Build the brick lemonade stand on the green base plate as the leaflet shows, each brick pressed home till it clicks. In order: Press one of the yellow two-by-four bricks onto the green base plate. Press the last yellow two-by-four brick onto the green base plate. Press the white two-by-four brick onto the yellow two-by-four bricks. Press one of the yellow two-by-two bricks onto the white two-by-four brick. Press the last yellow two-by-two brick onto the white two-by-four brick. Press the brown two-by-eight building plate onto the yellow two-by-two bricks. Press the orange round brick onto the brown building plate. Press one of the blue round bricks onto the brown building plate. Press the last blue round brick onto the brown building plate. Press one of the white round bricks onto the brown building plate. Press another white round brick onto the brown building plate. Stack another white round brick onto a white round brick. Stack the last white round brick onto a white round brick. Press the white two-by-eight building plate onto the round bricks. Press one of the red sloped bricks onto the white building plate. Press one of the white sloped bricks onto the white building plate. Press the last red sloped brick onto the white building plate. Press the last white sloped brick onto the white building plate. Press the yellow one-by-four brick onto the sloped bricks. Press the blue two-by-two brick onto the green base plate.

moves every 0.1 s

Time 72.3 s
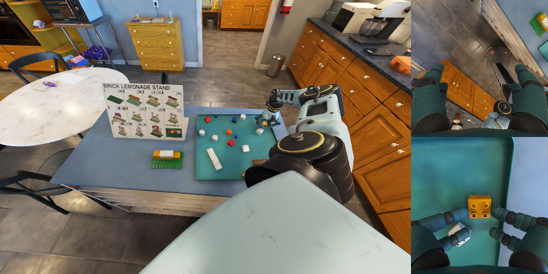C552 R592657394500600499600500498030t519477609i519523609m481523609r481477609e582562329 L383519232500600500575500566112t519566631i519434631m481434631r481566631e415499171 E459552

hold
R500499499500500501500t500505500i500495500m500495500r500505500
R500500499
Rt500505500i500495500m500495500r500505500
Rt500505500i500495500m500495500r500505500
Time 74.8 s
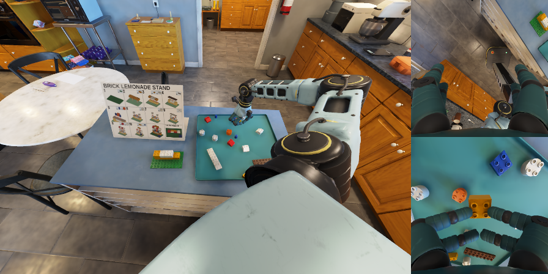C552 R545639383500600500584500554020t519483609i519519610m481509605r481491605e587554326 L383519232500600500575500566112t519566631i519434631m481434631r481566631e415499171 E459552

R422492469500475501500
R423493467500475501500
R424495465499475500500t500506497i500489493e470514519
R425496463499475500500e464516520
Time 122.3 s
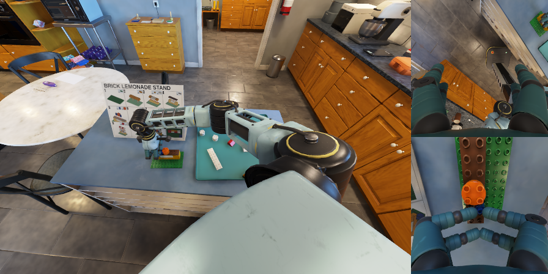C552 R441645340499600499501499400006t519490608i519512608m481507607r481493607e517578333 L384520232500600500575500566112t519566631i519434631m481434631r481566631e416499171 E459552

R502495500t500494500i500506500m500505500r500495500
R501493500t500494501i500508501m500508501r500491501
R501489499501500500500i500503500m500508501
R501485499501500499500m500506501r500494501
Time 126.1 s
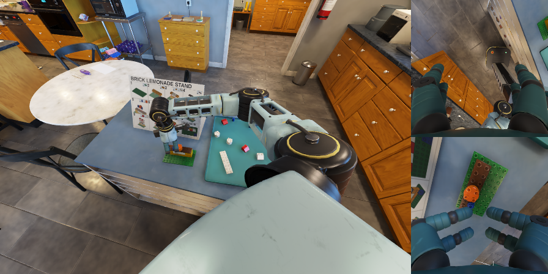C552 R465633342499600501530501405018t519483609i519517609m481517609r481483609e542572340 L384520232500600500575500566112t519566631i519434631m481434631r481566631e415499171 E459552

R581508522499475499500
R580509527500475499500
R578510531500475499500
R576511536500475499500
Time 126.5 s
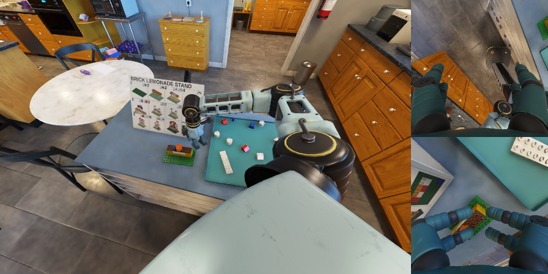C552 R491636350499600500555501417018t519483609i519517609m481517609r481483609e566566338 L384520232500600500575500566112t519566631i519434631m481434631r481566631e415499171 E459552

R573511540500475499500
R570512544500475499500
R567512548500475499500
R564512552500475500500
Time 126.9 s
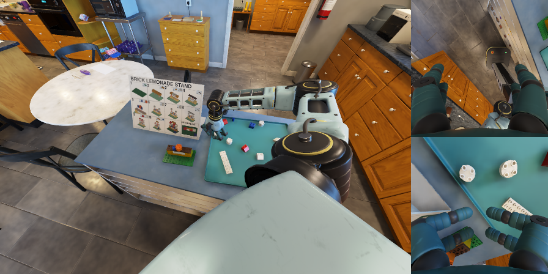C552 R514640364500600500577500436018t519483609i519517609m481517609r481483609e579560332 L383520232500600500575500566112t519566631i519434631m481434631r481566631e415499171 E459552

R561512556501475500500
R557513559501475500500
R553513562501475500500
R546514562501475499500
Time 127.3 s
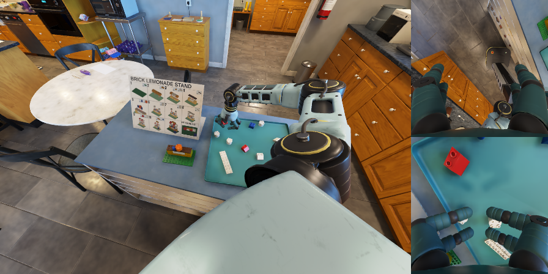C552 R533645383499600499591500460018t519483609i519517609m481517609r481483609e580560331 L383520232500600500575500566112t519566631i519434631m481434631r481566631e415499171 E459552

R540514559502476499500
R530513550502480499500e469516514
R521512538502484500500e469514513
R511507523502490500500
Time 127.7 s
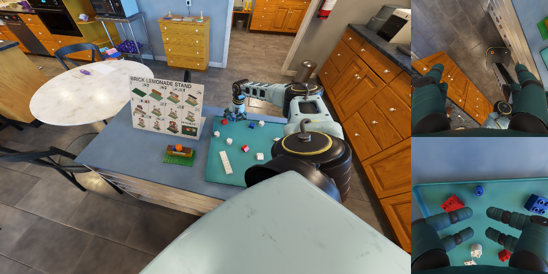C552 R544649401499600499598500482018t519483609i519517609m481517609r481483609e571565335 L383520232500600500575500566112t519566631i519434631m481434631r481566631e415499171 E459552

hold
hold
R499500499501499499500
hold
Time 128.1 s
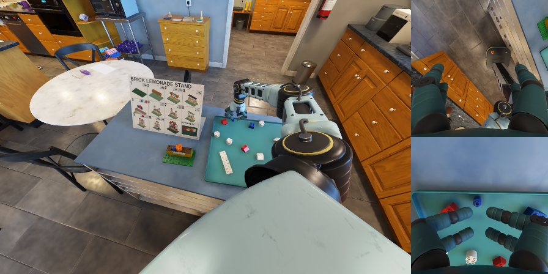C552 R546651404500600500599500487018t519483609i519517609m481517609r481483609e568567336 L384520232500600500575500566112t519566631i519434631m481434631r481566631e415499171 E459552

hold
R498503499t500501499i500498499m500499500r500502499
R497506499t500503498i500496498m500496498r500505497
R497511499t500501499i500498499m500499499r500502499
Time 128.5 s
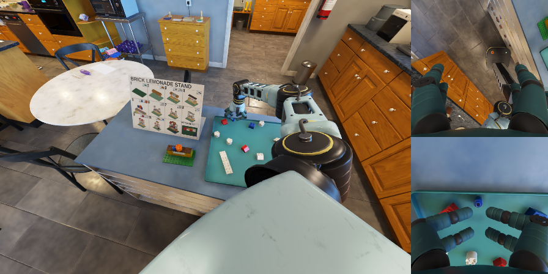C552 R545652404500600500599500487015t519484609i519516608m481516608r481485609e568567336 L383520232500600500575500566112t519566631i519434631m481434631r481566631e415499171 E459552

R497513499t500503499i500496498m500496498r500504498
R498514498t500500501i500501501m500501501r500499501
R500512498
R500508498
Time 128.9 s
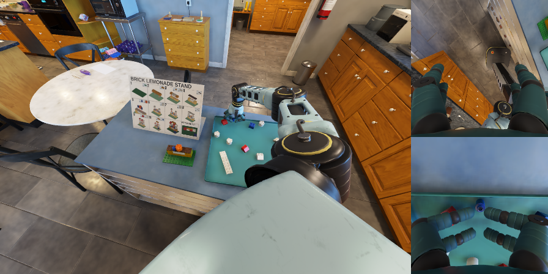C552 R544656403500600500599500487013t519485609i519514608m481514608r481486608e565570337 L384520232500600500575500566112t519566631i519434631m481434631r481566631e415499171 E459552

Ri500501501m500501501r500499501
hold
R500499499
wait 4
R499499498
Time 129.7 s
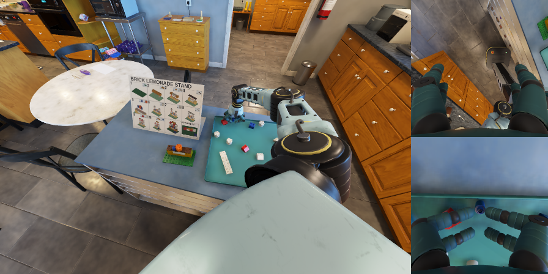C552 R544657403500600500599500487014t519485609i519515609m481515609r481485609e564570337 L384520232500600500575500566112t519566631i519434631m481434631r481566631e415499171 E459552

hold
hold
hold
Rt500505500i500495500m500495500r500505500
R500500499
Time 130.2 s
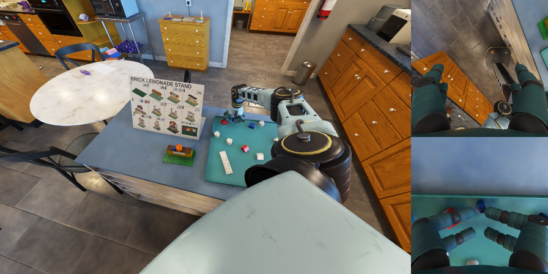C552 R544657403500600500599500487010t519487609i519514609m481514609r481487609e565570337 L384520232500600500575500566112t519566631i519434631m481434631r481566631e415499171 E459552

Rt500505500
Rt500505500i500495500m500495500r500505500
Rt500503500i500500501m500495500r500505500
Rt500499500r500505500
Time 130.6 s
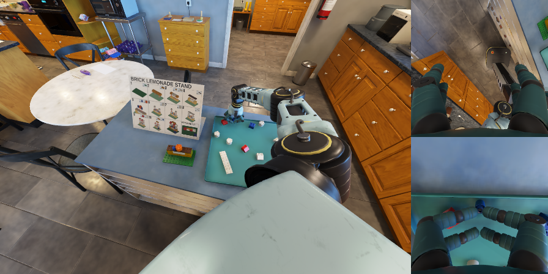C552 R544657404500600500599500487005t519490610i519512610m481508609r481493609e565570337 L384520232500600500575500566112t519566631i519434631m481434631r481566631e415499171 E459552

Rt500499499i500500499m500495500r500504500
Rt500503498i500496497m500498498r500502498
Rt500504498i500495497m500498497r500502497
Rm500498497
Rt500504497i500494496m500497497r500503497
Rt500505497i500493496
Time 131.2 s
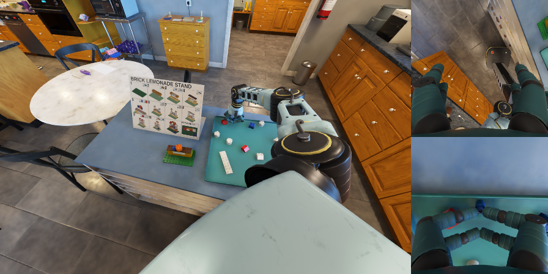C552 R544657404500600500599500487005t519490609i519512609m481507608r481494608e564570337 L383520232500600500575500566112t519566631i519434631m481434631r481566631e415499171 E459552

R500494497500498500500m500496497r500504497
R498483494500496500500i500492495
R492474483500489500500t500506496i500491494m500495496r500505496
R482470466500479500500
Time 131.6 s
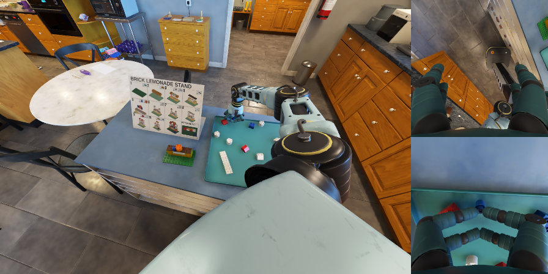C552 R543654402500600500600500492005t519490609i519512610m481506607r481494607e568567336 L384520232500600500575500566112t519566631i519434631m481434631r481566631e415499170 E459552

R473471449500471500500
R464473439499466500500
R458475436499465501500
R453477437498465501500
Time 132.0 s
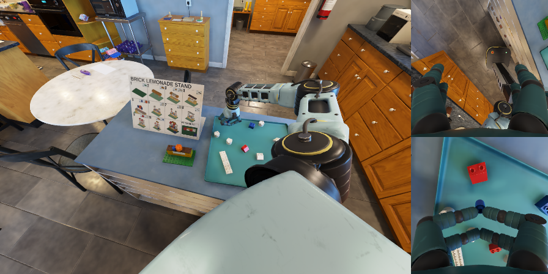C552 R533645385501600501597499526005t519491609i519512610m481506607r481494607e579560332 L383520232500600500575500566112t519566631i519434631m481434631r481566631e415499171 E459552

R449479439498465501500
R446481442498465500500
R442482444499465500500
R440484447499465500500
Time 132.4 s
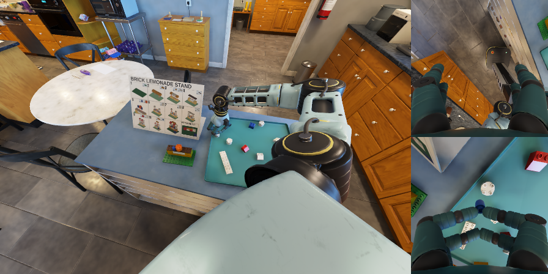C552 R516638366500600501579499561005t519491609i519512610m481506607r481494607e580559332 L383520232500600500575500566112t519566631i519434631m481434631r481566631e415499171 E459552

R437486450499464500500
R434488453499464500500e458515519
R434493458499464500500
R435498464500465500500
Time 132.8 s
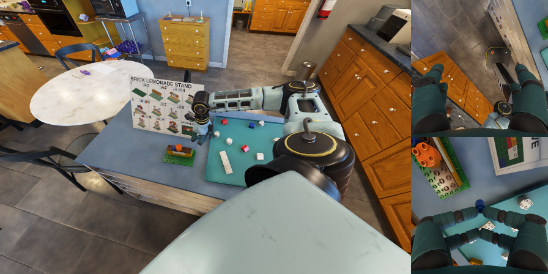C552 R494634351501600500548499588005t519491609i519512610m481506607r481494607e568564337 L383520232500600500575500566112t519566631i519434631m481434631r481566631e415499171 E459552

R445505471500468501500
R458512479500475501500i500490493
R474513487500483501500
R488510494
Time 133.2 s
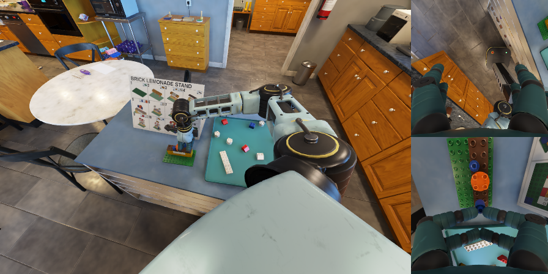C552 R479637343501600500519500598005t519491609i519512610m481506607r481494607e554569340 L384520232500600500575500566112t519566631i519434631m481434631r481566631e416499171 E459552

hold
R500501499
hold
hold
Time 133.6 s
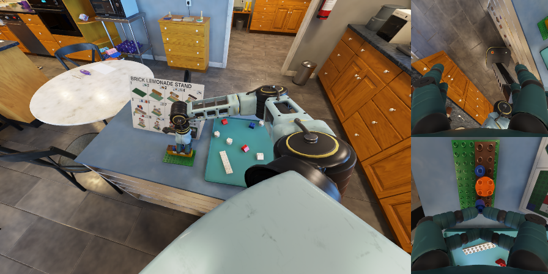C552 R478638343500600500516500599005t519491609i519512610m481506607r481494607e553570340 L384520232500600500575500566112t519566631i519434631m481434631r481566631e415499171 E459552

R500503499501500499500
R500506499501500497500
R500509499501500496500
R500511499501500497500
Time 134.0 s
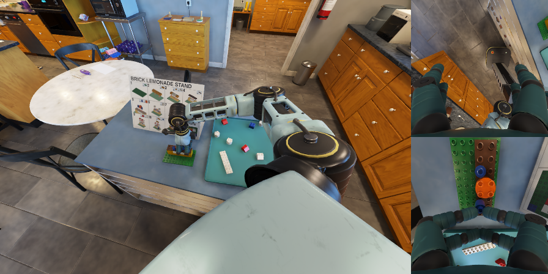C552 R477640343503600501516498599005t519491609i519512610m481506607r481494607e551570340 L384520232500600500575500566112t519566631i519434631m481434631r481566631e415499171 E459552

R501511499
R501510499
hold
R501503500
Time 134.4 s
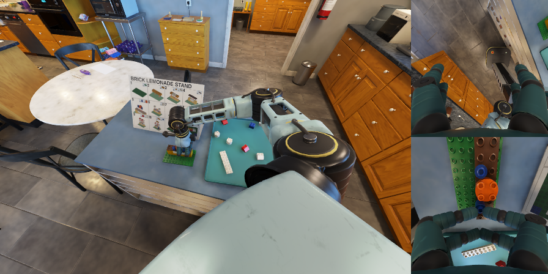C552 R477643343504600502516498599005t519491609i519512610m481506607r481494607e550572340 L384520232500600500575500566112t519566631i519434631m481434631r481566631e415499171 E459552

hold
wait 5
R502500500
hold
hold
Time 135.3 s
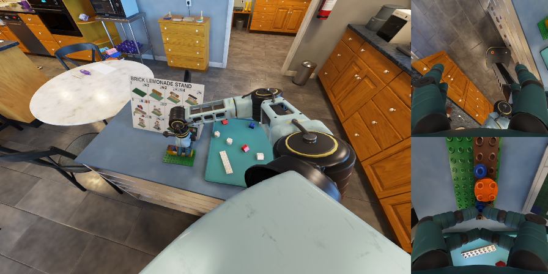C552 R478644343504600502516498599005t519491609i519512610m481506607r481494607e550572340 L384520232500600500575500566112t519566631i519434631m481434631r481566631e415499171 E459552

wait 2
R500500499
R500501500
R500503500
R500504500
R500506499
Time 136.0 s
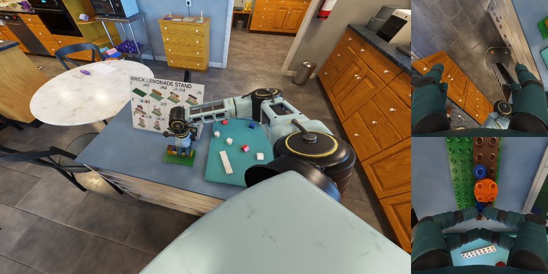C552 R477644343504600502516498599005t519491609i519512609m481506607r481494607e550572340 L384520232500600500575500566112t519566631i519434631m481434631r481566631e415499171 E459552

R501508499
R501510499
R501510500t500505498
Rt500506497i500490495
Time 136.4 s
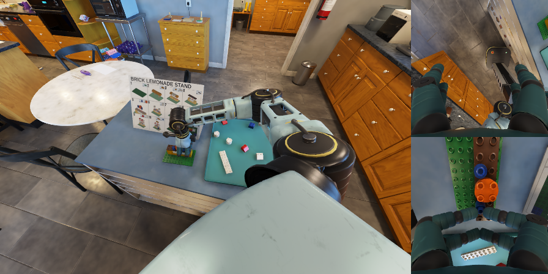C552 R477645344503600502516497599005t519491608i519512608m481506607r481494607e549572341 L383520232500600500575500566112t519566631i519434631m481434631r481566631e415499172 E459552

hold
hold
hold
hold
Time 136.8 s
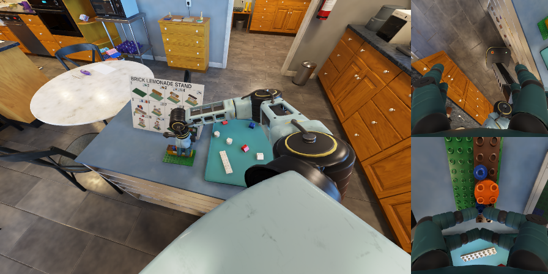C552 R477646344503600502516497599005t519491608i519512608m481506607r481494607e550573340 L383520232500600500575500566112t519566631i519434631m481434631r481566631e415499172 E459552

R501502500t500503499i500495498m500497499r500503499
R501500500t500499500i500499500m500500501r500501500
R501499500t500498500i500502500m500502500r500498500
R501497499t500495500i500505500m500504499r500496499
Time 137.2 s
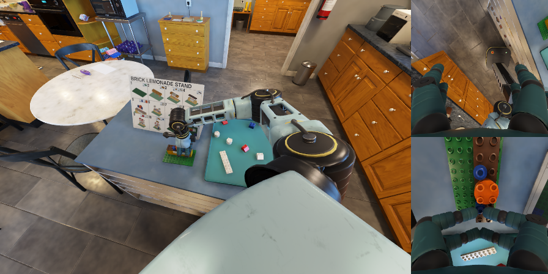C552 R477645343503600502516498599006t519490608i519512608m481507608r481494608e550572340 L383520232500600500575500566112t519566631i519434631m481434631r481566631e415499171 E459552

R501496499t500489500i500512500m500512500r500487500
R502492499t500487501i500511501m500514501r500485501
R507485499499503502500t500491500i500507500m500512501
R514478501498507504500t500496501
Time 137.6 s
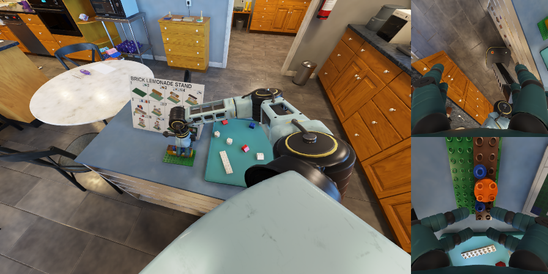C552 R478643343503600502516498599029t519478609i519523609m481519609r481481608e551572340 L384520232500600500575500566112t519566631i519434631m481434631r481566631e415499171 E459552

R532479506499517504500
R550486513499526502500m500502500r500498500
R564497522499533501500
R569506530499536500500
